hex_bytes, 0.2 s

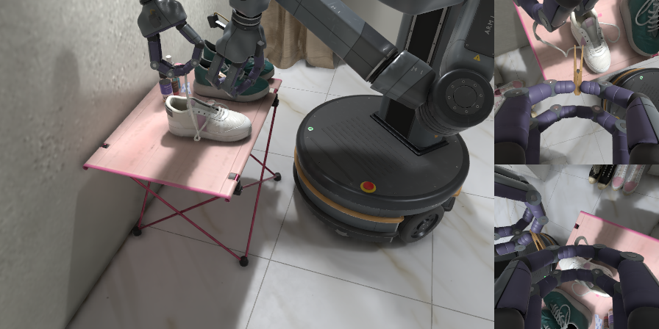R -159 517 873, 35 89 -29, -93 31 -17, 0, tips 22 -7 157, 22 7 158, -22 7 158, -22 -7 158. L -45 532 825, -19 97 15, 62 0 78, 5, tips 22 13 156, 22 -12 156, -22 -6 154, -22 7 154. Camera 1196, -2 69 73, 100 2 0

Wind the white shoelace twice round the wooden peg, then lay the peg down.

8A17B16BA89D8D844EFFF80080080080080080080080080080080080093284F7C67FA87C7FBFFF800800800800800800800800800800800800
